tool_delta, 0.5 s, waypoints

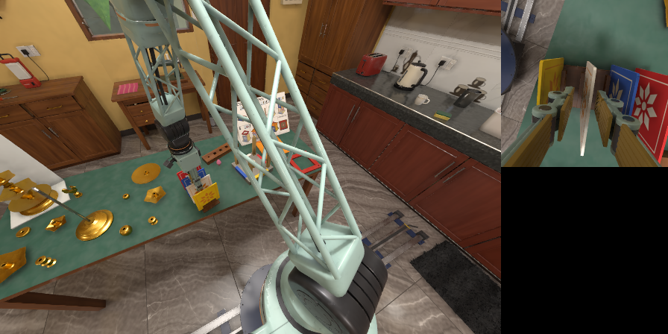R -268 676 489, 0 100 0, -63 0 77, 34. Camera 1585, 0 75 66, 100 0 0

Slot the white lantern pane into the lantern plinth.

R500500500500500500466
